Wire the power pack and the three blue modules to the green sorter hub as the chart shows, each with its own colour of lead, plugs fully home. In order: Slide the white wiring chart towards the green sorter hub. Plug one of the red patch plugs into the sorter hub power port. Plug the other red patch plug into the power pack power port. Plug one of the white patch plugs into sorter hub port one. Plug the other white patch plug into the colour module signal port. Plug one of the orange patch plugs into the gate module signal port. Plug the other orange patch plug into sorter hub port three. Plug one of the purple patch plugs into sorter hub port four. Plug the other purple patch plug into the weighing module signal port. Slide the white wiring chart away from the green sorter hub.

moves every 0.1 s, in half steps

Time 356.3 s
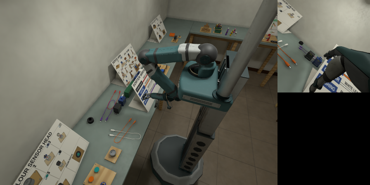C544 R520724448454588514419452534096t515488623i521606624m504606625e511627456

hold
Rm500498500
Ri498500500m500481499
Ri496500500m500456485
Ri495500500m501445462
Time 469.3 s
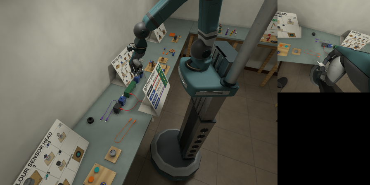C544 R499630412526582449449557564000t518535606i519555607m507545563e575522439

hold
hold
hold
hold
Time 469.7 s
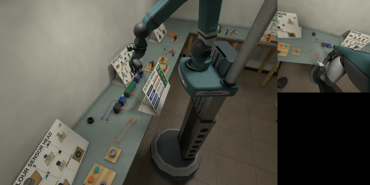C544 R499630412526582449449557564000t518535606i519555607m507545563e575522439

hold
hold
hold
hold
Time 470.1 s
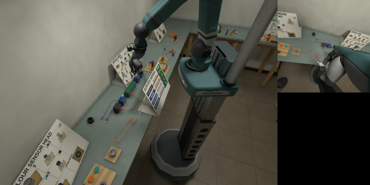C544 R499630412526582449449557564000t518535606i519555607m507545563e575522439

R488502502500508500500
R475504506498516501500
R461508509498522501500
R449510511497528503500
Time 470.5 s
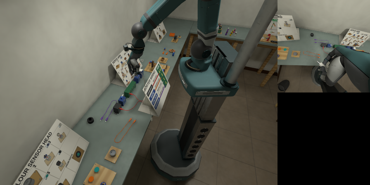C544 R494631413521581446455557569000t518535606i519555607m507545563e571523439

R439514512497534503500
R429516513495540504500
R417518515493546504500
R407520518493550504500
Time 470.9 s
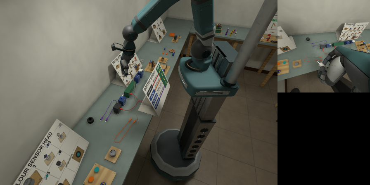C544 R478635415502580439475559577000t518535606i519555607m507545563e560526438

R403520520493552504500
R405520519491550505500
R413518517493546504500
R425516515493540504500
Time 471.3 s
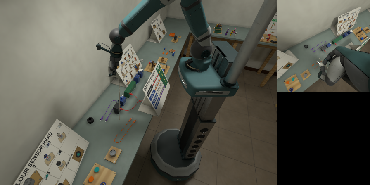C544 R458639419478576439502563578000t518535606i519555607m507545563e546532437

R437516513493534504500
R449518511495528504500
R464526512497518503500
R479540513499512503500
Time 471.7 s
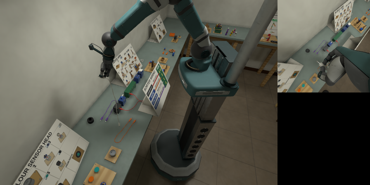C544 R446643421465574442516566574000t518535606i519555607m507545563e537538437

R494554521
R506566532
R516572547503502501500
R521574563
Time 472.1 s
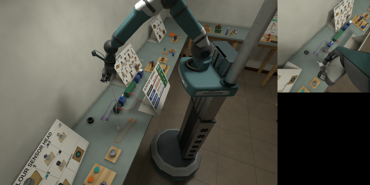C544 R446657428463573443518566573000t518535606i519555607m507545563e531542439

R522572571502504499500
R522574573502504499500
R524576572502504499500
R527576573502504499500
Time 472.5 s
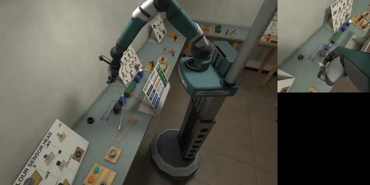C544 R451672442461574446520564574000t518535606i519555607m507545563e525548445

R531576574502504499500
R533578573502502499500
R536580570502502499500
R541582571502504499500
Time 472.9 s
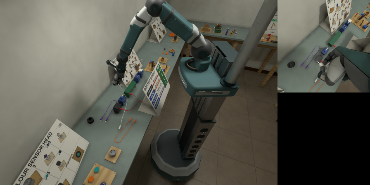C544 R458689457461576448522563575000t518535606i519555607m507545563e519556454

R544582570502504499500
R547582571502504499500
R551584570502504499500
R550584568502504499500
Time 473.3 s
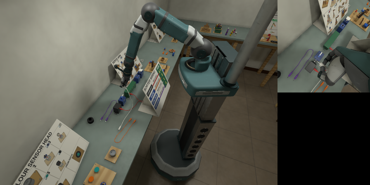C544 R467707472460577450525561575000t518535606i519555607m507545563e515567465

R550584568502504499500
R553586569504504499500
R553586571504504499500
R553584571
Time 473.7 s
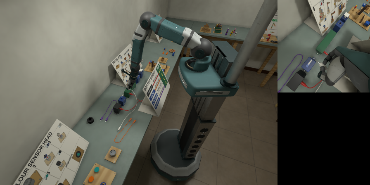C544 R478726486460578453527560576000t518535606i519555607m507545563e513582478

R553580571504502499500
R553574569504500501500
R548566562504498499500
R541558552504496499500
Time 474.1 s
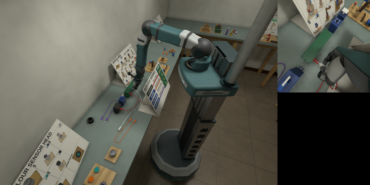C544 R488742499461580455527557577000t518535606i519555607m507545563e517597490

R529554537
R520552523
R510542511
R504530505
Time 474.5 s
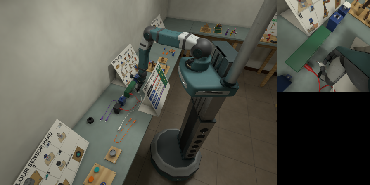C544 R493752505462581455527556578000t518535606i519555607m507545563e520608495

R503516501
hold
R501500502500500500500
hold
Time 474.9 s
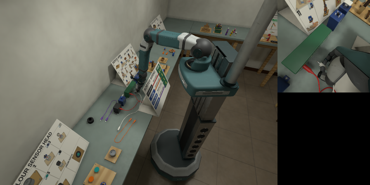C544 R493755505462581455527556578000t518535606i519555607m507545563e520610495

hold
hold
hold
hold
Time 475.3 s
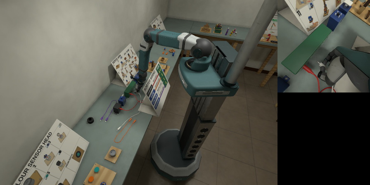C544 R493755505462581455527556578000t518535606i519555607m507545563e520610495

hold
hold
R492500503500498500500
R485500507
